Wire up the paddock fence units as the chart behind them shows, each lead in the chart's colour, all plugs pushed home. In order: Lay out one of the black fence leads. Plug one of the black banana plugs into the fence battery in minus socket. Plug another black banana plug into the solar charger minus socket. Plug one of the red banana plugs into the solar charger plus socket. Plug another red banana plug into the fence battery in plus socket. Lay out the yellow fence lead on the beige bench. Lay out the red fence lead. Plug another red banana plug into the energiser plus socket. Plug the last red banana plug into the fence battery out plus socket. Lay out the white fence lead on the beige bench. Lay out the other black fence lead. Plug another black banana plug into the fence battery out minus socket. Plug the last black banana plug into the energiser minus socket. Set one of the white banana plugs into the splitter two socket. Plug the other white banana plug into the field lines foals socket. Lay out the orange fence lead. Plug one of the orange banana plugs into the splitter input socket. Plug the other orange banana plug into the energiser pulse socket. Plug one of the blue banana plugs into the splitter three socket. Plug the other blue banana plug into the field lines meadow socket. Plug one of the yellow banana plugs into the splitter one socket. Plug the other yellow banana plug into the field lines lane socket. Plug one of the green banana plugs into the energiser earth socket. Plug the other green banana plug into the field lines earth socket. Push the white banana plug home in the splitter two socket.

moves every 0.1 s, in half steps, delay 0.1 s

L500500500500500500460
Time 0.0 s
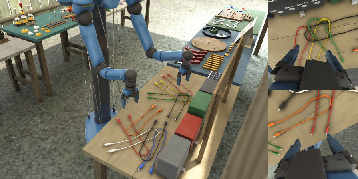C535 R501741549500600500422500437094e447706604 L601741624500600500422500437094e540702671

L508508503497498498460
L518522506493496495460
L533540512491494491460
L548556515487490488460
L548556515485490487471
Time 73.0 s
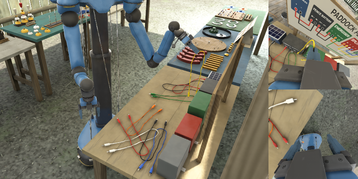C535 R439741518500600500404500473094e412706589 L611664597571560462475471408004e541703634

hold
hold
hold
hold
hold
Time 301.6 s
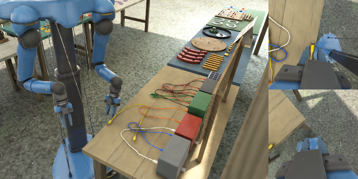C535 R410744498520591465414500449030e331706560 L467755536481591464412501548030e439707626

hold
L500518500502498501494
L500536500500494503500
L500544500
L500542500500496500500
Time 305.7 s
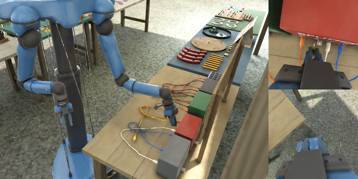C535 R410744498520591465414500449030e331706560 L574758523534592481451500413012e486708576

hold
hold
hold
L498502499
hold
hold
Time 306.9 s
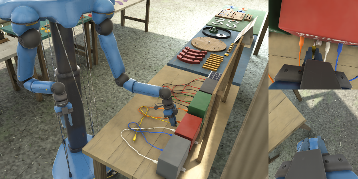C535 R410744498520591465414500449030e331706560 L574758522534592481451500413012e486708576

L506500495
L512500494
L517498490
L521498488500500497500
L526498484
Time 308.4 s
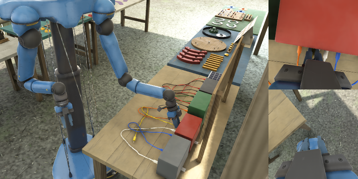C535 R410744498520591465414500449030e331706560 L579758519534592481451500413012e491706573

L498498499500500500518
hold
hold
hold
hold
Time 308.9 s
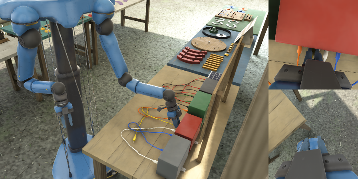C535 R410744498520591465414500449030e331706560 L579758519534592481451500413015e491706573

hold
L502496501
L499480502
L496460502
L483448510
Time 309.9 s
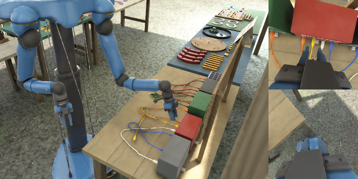C535 R409744498520591465414500449030e331706560 L571743523534592481451500413030e486708576

hold
hold
hold
L474502491500514500500
L445506480498530499500
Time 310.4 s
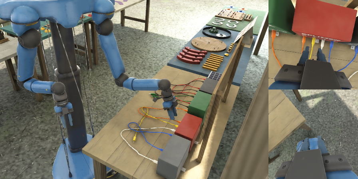C535 R410744498520591465414500449030e331706560 L571743523534592481451500413030e485709576

L419510469498542499500
L402512462500554500500
L393516458500560500500
L390518458498560499500
L389522460498560499500
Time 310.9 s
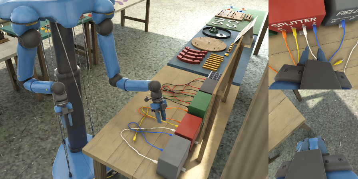C535 R409744498520591465414500449030e331706560 L549746515524592468419500441030e474712581

L390524461499560502500
L390524461499558502500
L394524463499556502500
L413522470499546502500
L437518477500534500500
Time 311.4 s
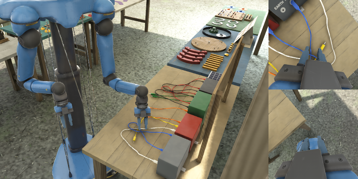C535 R410744498520591465414500449030e331706560 L518752504504591460400501492030e464714586

L467510488500520500500
hold
L500500500
hold
L500502500
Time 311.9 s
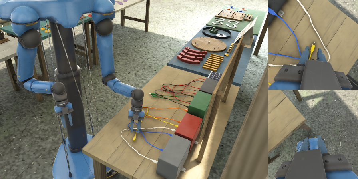C535 R410744498520591465414500449030e331706560 L510755501497591460400501509030e463714587

L498518499499504502500
L498538496499510502500
L499548494500512500500
L499550494500510500500
L500544497500506500500
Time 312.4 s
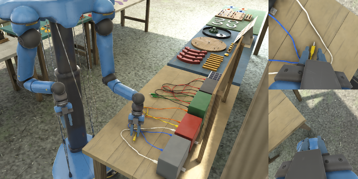C535 R410744498520591465414500449030e331706560 L509763500493591460401500516030e463714586

L500534500500502500470
L500518500
hold
hold
hold
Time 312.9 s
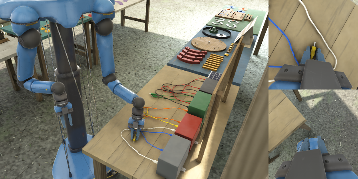C535 R409744498520591465414500449030e331706560 L509769500493591460402500518017e464714586

hold
hold
hold
L500480500500496500500
L501454498500490500500
L510432485500476500500
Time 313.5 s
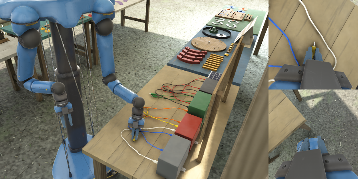C535 R410744498520591465414500449030e331706560 L510766500494591460401500515012e463714586

L520424472500462500500
L533440450500448500500
L546466432502438501500
L553484422502434501500
L557494420501432498500
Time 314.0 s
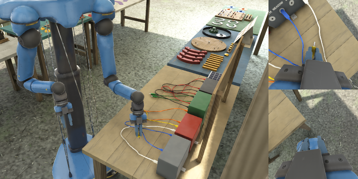C535 R409744498520591465414500449030e331706560 L516752490509592461403500477012e468713578

L556498422501432498500
L555500424500432500500
L554510431500438500500
L555522441500446500500
L546530459500462500500
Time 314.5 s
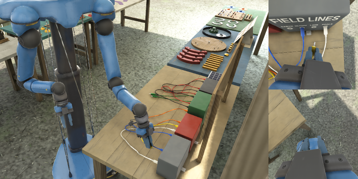C535 R410744498520591465414500449030e331706560 L532753469530592475434500424012e478703554

L534530477500478500500
L519520491499490502500
hold
hold
hold
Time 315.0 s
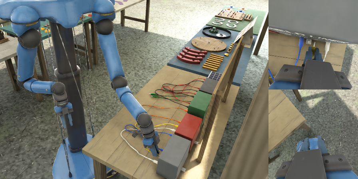C535 R410744498520591465414500449030e331706560 L540758462534592481451500413012e483695544

hold
hold
L502500497
L505500493
L506500495
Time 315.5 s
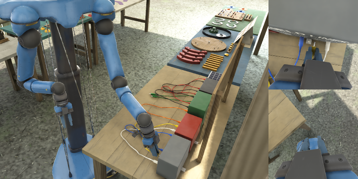C535 R410744498520591465414500449030e331706560 L540758462534592481451500413012e484695543

L507500497
L512498494
L517498490
L521500488500500497500
L526496484
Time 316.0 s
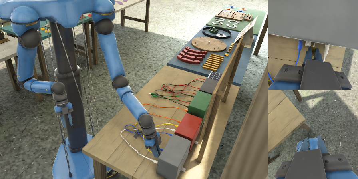C535 R409744498520591465414500449030e331706560 L542759460533593481451500413012e485692541

L529496484496500495500
L534494480495502494500
L533494482
L527496483
L509496494496498495500
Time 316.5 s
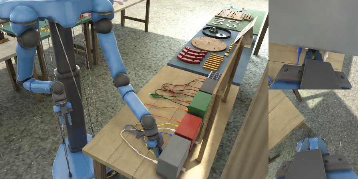C535 R408744499521591465414500449030e331706560 L545759459533592481450501413013e488688537

L496496502497500498500
L493496503498500499500
hold
hold
hold
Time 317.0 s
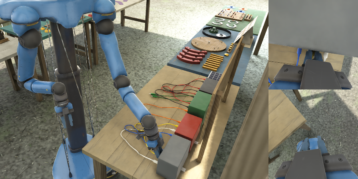C535 R410744498520591465414500449030e331706560 L545759459534592481450500413012e487690539

L504496498500500497500
L511496495
L516496492498500496500
L520496490496500495500
L521496488
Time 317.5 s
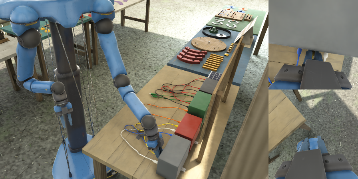C535 R409744499521591465414500449030e331706560 L545759459534592481450501413012e488689538

L518496488
L509496494497500498500
L498498499
L497498500498500499500
hold
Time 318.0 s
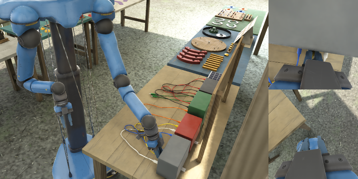C535 R410744498520591465414500449030e331706560 L545759459534592481451500413012e487690539

hold
L500498500498500499518
hold
hold
hold
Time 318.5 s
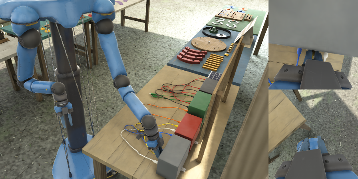C535 R410744498520591465414500449030e331706560 L545759459534592481450500413022e487690539

L499498502
hold
L499496502500498500500
R504500501 L497480505500492500500
R506500502 L494462515502482501500
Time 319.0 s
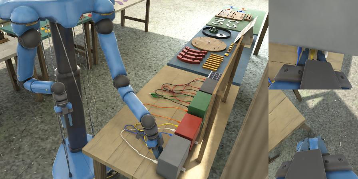C535 R409744498520591465414500449030e331706560 L545758459534592481451500413030e487691539

R503500502 L497458549504466505500
R500500503 L500466586505454511500
L505482610504450515500
L507496621503450517500
L508502626502450518500
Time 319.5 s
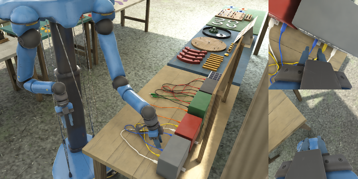C535 R410744499520591465414500449030e331707559 L544749475532595494481500402030e485697547

L508502626500450520500
L508502623499450519500
L508502623497448518500
L508502623497448518500
L507502621494450518500
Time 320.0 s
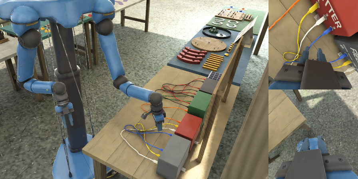C535 R410744499520591465414500449030e331707559 L547749509515599504528499404030e484706565

L507502621491450516500
L507500621492448514500
L507500618493448510500
L507502618494446508500
L505502617495446507500
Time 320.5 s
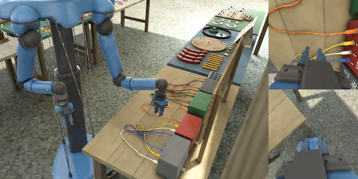C535 R410744499520591465414500449030e331707559 L548750542501600499570499429030e481711580

L505502617496446502500
L505502620499444502500
L504502621502442501500
L504504621503440500500
L501504622506440499500
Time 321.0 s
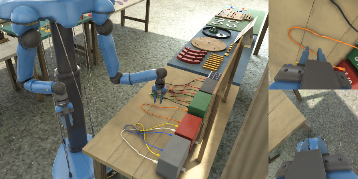C535 R410744499520591465414500449030e331707559 L550750574499600495597500474030e475713591

L501504622510440500500
L501504622512440501500
L500506623510438503500
L499506625512438504500
L496504625515438506500
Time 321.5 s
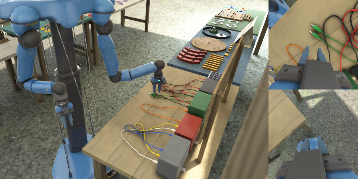C535 R410744499520591465414500449030e331707559 L550751607499600501595500531030e474713596

L495504624516436509500
L493504623516434512500
L491506622515434513500
L490506621513436517500
L489504618510436520500
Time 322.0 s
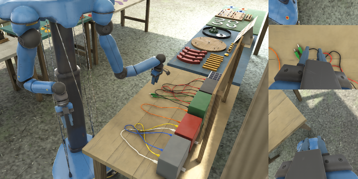C535 R410744499520591465414500449030e331707559 L547753641486599510559500581030e483710605

L489504615511436523500
L491504609508438523500
L492502590506448519500
L491498567504460515500
R498500499500502500500 L494498535501478508500
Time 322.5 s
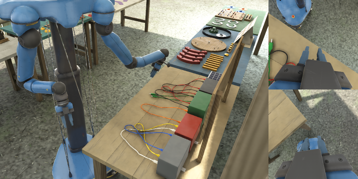C535 R411744499520591465414500449030e331707559 L544755670463593501505501600030e500698624

hold
hold
R501500498
hold
L502500501
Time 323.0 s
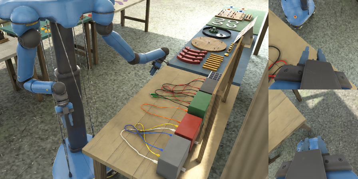C535 R410744499520591465413500450030e331707559 L543754675460591498495500600030e503694628

B502497495
B507490482
B514480464
B520472449
B523467441
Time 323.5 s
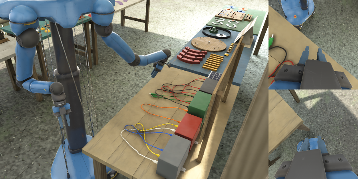C535 R404743495518591463411499455030e328707558 L547755664459591500501501600030e504694618

B523467441
B520472449
B514481463
L503506512 B506491482
hold
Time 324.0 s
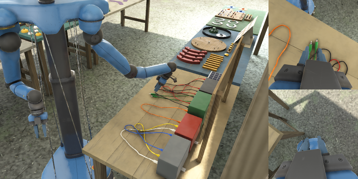C535 R376745476511592462404501473030e315707555 L549753613461592509521499598030e499694580

hold
hold
hold
hold
hold
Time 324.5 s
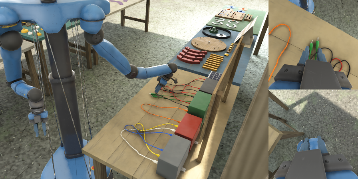C535 R377744478510591461403500474030e315707556 L551755615460591508521500598030e499694579

hold
hold
hold
L499520502500500500489
L493536500500498500500
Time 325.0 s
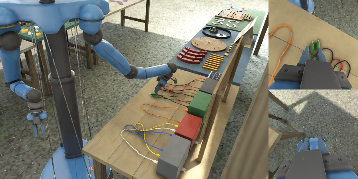C535 R376744478510591461403500474030e315707556 L550755614461592509522500598030e499694579

L491542499
L494540501500498500500
L496534502
L499528502
L500526500
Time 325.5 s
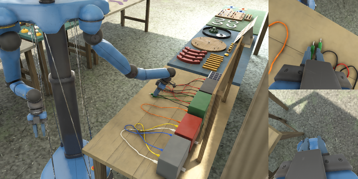C535 R376744477510591461403500474030e315707556 L549765614460591508520500598019e500694580

L500522500500500500481
L500512500
hold
hold
hold
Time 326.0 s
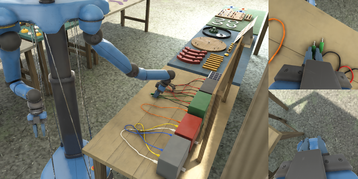C535 R376744477511591461403500474030e315707556 L549769614460591508520500598013e502692580

hold
hold
hold
L500480500500504500500
L500454500500512500500
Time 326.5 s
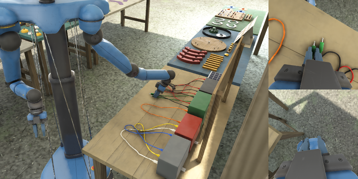C535 R376744477510591461403500474030e315707556 L549769614460591508520500598013e502692580

L506432495500528500500
L510424485500544500500
L516440474500558500500
L520466468500566500500
L524486466500570500500
